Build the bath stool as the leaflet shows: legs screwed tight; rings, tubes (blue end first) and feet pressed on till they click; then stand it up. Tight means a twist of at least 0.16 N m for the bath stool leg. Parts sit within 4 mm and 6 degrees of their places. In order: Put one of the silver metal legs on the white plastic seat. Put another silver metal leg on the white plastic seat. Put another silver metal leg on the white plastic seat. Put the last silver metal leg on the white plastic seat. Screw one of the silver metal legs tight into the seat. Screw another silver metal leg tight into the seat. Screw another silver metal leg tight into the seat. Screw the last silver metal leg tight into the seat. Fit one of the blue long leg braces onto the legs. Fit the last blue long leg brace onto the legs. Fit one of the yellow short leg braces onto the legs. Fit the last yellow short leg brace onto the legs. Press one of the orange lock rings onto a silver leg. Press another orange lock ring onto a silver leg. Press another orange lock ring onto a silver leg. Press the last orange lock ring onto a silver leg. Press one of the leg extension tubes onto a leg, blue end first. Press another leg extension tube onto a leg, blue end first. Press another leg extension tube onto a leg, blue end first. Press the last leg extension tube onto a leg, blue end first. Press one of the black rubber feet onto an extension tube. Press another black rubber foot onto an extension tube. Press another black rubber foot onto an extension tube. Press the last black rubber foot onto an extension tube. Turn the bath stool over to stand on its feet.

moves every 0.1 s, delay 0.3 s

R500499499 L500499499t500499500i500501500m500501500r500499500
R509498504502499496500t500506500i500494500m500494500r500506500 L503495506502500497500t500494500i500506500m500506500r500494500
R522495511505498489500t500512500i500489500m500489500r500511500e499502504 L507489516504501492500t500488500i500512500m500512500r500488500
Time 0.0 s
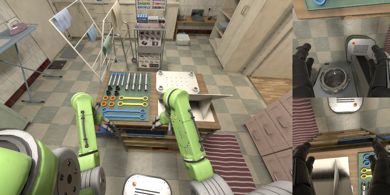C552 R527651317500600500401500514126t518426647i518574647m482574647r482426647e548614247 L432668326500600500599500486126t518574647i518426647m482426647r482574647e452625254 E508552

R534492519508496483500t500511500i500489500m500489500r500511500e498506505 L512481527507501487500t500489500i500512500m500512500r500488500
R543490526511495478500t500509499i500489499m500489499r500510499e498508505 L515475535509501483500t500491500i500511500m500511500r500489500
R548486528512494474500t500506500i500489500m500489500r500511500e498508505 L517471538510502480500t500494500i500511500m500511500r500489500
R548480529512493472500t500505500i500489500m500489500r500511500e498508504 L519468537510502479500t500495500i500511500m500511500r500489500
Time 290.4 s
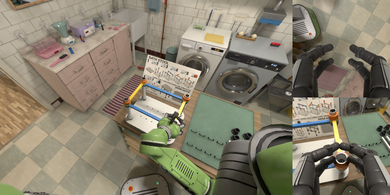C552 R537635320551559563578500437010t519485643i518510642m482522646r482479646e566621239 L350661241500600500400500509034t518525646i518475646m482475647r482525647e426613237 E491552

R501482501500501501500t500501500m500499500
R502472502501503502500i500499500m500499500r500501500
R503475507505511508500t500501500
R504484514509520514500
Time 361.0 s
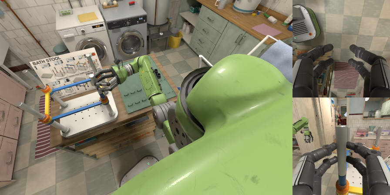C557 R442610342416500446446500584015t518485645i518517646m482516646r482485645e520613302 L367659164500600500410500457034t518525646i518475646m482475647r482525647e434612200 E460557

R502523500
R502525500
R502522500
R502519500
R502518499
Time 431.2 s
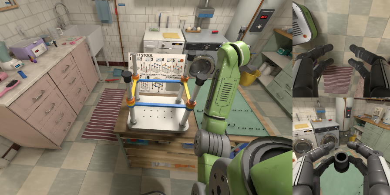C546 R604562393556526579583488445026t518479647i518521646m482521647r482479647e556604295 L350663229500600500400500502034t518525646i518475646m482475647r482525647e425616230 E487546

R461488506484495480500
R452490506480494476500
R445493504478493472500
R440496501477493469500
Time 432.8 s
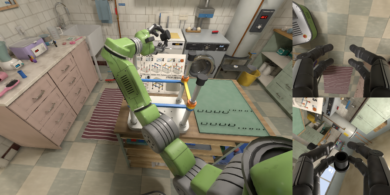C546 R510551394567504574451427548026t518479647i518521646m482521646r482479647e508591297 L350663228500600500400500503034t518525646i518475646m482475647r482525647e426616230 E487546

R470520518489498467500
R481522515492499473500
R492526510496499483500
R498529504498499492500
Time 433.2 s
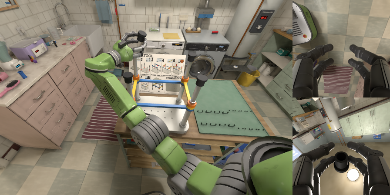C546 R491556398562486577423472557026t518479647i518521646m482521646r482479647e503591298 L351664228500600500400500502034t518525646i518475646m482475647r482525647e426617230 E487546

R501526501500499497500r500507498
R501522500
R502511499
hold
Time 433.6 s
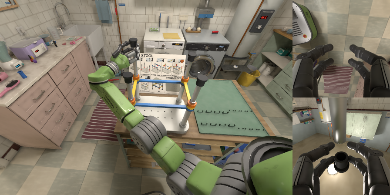C546 R485567403556476579418500557026t518479647i518521646m482521646r482479646e503595298 L351664228500600500400500503034t518525646i518475646m482475647r482525647e426617230 E487546

hold
hold
hold
hold
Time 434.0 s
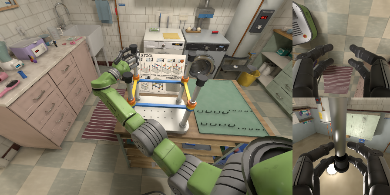C546 R485573403555475580418500557026t518479647i518521646m482521646r482479646e503598298 L351664228500600500400500503034t518525646i518475646m482475647r482525647e426617230 E487546

R502499499
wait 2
R503502499
R503505499500500499500
R503505499
R502504499
R502504499
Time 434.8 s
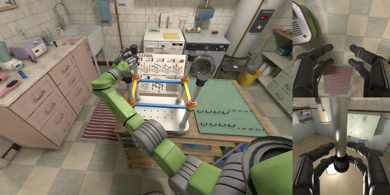C546 R485574403555475580418500557026t518479647i518521646m482521646r482479646e503598298 L351664228500600500400500503034t518525646i518475646m482475647r482525647e426617230 E487546

R501505499
R501505499
R502504499
R502502499m500492498
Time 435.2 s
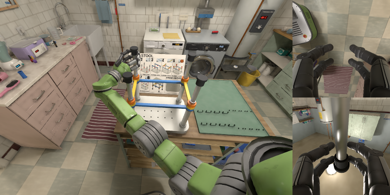C546 R485577403555475580418501557026t518479647i518521646m482522647r482478647e504600297 L351664228500600500400500503034t518525646i518475646m482475647r482525647e426617230 E487546

hold
hold
R501506499r500508498
R501512499t500497500i500503500m500495498r500505498
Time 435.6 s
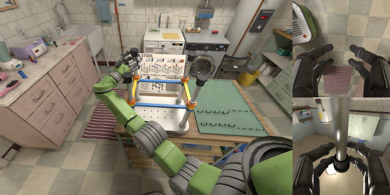C546 R485578403555475580418501557026t518479647i518521646m482522647r482478647e504600297 L351664228500600500400500503034t518525646i518475646m482475647r482525647e426617230 E487546

R502509499t500494500i500507500m500499499r500501499
R502503499m500500499r500500499
Rm500501499r500499499
Rm500501499r500498499
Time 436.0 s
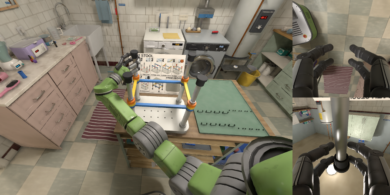C546 R485581403555475580418501557028t518477647i518522646m482522647r482478646e504601297 L351664228500600500400500503034t518525646i518475646m482475647r482525647e426617230 E487546

Rm500502499r500498499
R500498497m500502500r500497500
R494495488m500503501r500497501
R488489479500500501500t500503500i500497500m500499501r500500501
R489478480497500503500t500509500i500492500m500493501r500507501
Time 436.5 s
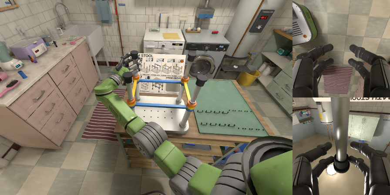C546 R485582403555475580418501557038t518473647i518527647m482524645r482476645e504602297 L351664228500600500400500503034t518525646i518475646m482475647r482525647e426617230 E487546

R493467486493500505500t500512500i500488500m500489501r500511501
R498462494491500506500t500504499i500495499m500495499r500504499
R503463501490500507500t500514494i500480492m500480492r500520492
R510476511493500505500t500502500i500497500m500497500r500503500
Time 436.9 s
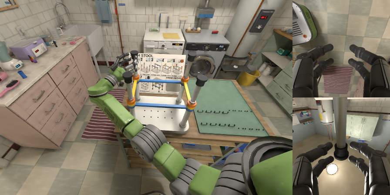C546 R481577397555477580418500557033t518476647i518525647m482524646r482475646e502601294 L351664228500600500400500503034t518525646i518475646m482475647r482525647e426617230 E487546

R514491517497501502500t500507498i500490497m500490497r500510497
R511506514t500513495i500482492m500482492r500518492
R506513506t500497501i500504502m500505502r500496502
R503518500t500493503m500509504
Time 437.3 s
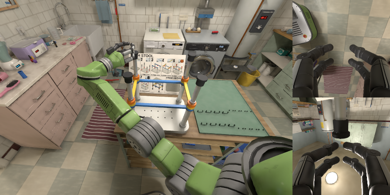C546 R482563398556492582417500557004t518489644i518510643m482509643r482490643e500591296 L351664229500600500400500503034t518525646i518475646m482475647r482525647e426617230 E487546

R501521499
R501521502t501493503i500510504
R500520505497499499500i500507503
Rt501496502i500507503
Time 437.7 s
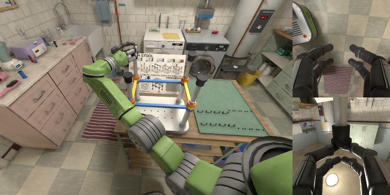C546 R485566402557492582418499557004t518489645i518509644m482512646r482488646e501592298 L351664229500600500400500503034t518525646i518475646m482475647r482525647e426617231 E487546

Rt501496501
R498517506i500506502
R498506506t501500500
R498494506t501498500i500509502m500503500r500497500
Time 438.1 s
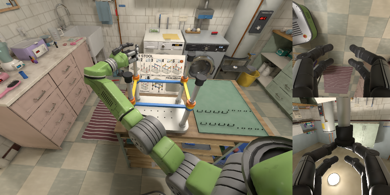C546 R485566402557492582418497557014t518483647i518514646m482515646r482485646e501593300 L350664229500600500400500503034t518525646i518475646m482475647r482525647e426617232 E487546

R499481505t500492499i500517501m500509500r500491500
R501471500t500490499i500516500m500510500r500490500
R507468491t499494499i500506499
R512469484t499499500i500499499
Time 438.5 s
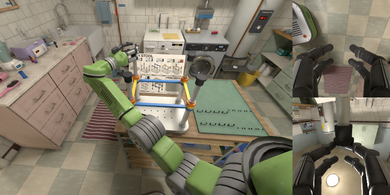C546 R484565402557494582418499557019t519481648i518516647m482515647r482485646e501591299 L350664229500600500400500502034t518525646i518475646m482475647r482525647e426617231 E487546

R519467480i500496499
R523464478
R523466478t500501500i500498500
R520469480
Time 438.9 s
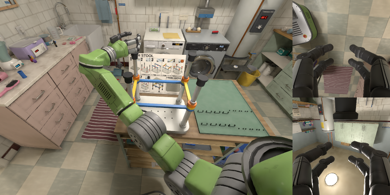C546 R486553399557494582418501557039t519473647i518529647m482524647r482475646e502587297 L351664228500600500400500503034t518525646i518475646m482475647r482525647e427617230 E487546

R516475484
R513481487
R508490492
hold
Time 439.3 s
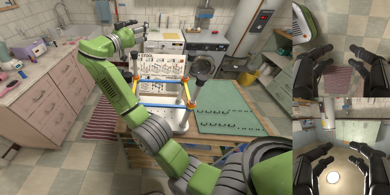C546 R495538390556494582417501556035t518475647i518526647m482525647r482475646e505585293 L350664228500600500400500502034t518525646i518475646m482475647r482525647e426617230 E487546

R502499499
hold
B500500499
B500498490
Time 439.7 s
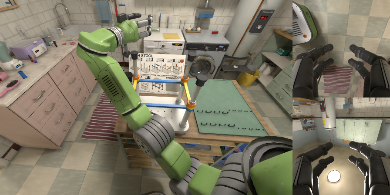C546 R498533387556493582418501557034t518475647i518525647m482525647r482475646e506584293 L350664228500600500400500503034t518525646i518475646m482475647r482525647e426617230 E487546

B501495474
B501492457
B502490444
B502489438
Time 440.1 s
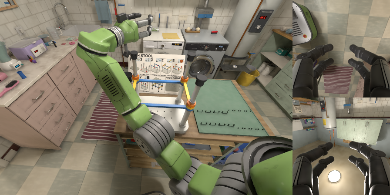C546 R498533387557493582418501557034t518475647i518525647m482525647r482475646e507584293 L351664229500600500400500503034t518525646i518475646m482475647r482525647e427617230 E487546

B502489438
B501491445
B501493459
B500496476
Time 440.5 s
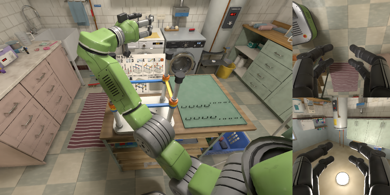C546 R499533387557494582418500557034t518475647i518525647m482525647r482475646e506584292 L351664229500600500400500503034t518525646i518475646m482475647r482525647e426617230 E487546

hold
hold
hold
hold
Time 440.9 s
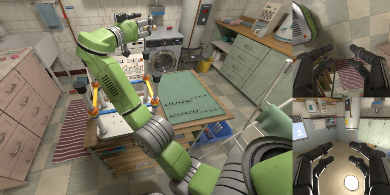C546 R498533387556493582418500557034t518475647i518525647m482525647r482475646e505584292 L350664228500600499400500503034t518525646i518475646m482475647r482525647e425617230 E486546

hold
hold
hold
hold
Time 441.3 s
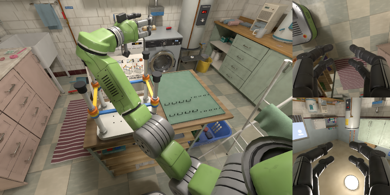C546 R498533387557493582418501557034t518475647i518525647m482525647r482475646e507584293 L351664229500600500400500502034t518525646i518475646m482475647r482525647e427617230 E487546

hold
hold
R511509506492498502500 L504496514505498500500
R522520514484496505500 L508493529510496499500e505498502
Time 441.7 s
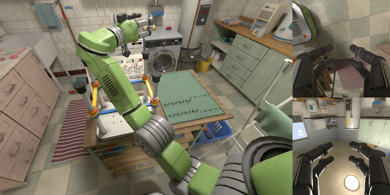C546 R498533387557493582418500557034t518475647i518525647m482525647r482475646e506584292 L350664228500600500400500503034t518525646i518475646m482475647r482525647e426617230 E487546

R531529521477494508500 L510492534512495499500e504501502
R535535524472493511500e518490519 L509491534512495498500e503501502
R536538525470492514500 L510491536513495497500e500502502
R535540523469491516500e514489514 L510490540515494495500e501501502
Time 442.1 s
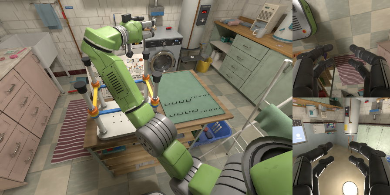C546 R502537390554505584416504554034t518475647i518525647m482525647r482475646e509583294 L352663235500600507400501500034t518525646i518475646m482475647r482525647e428616231 E487546

R535543518468490520500e516492516 L513488545517493493500e501499503
R532544512469489523500 L516486550518492491500
R526541503473489524500e540476512 L519484551518492488500e500501504
R520537493478491523500e523487502 L522482550517493486500e499503504
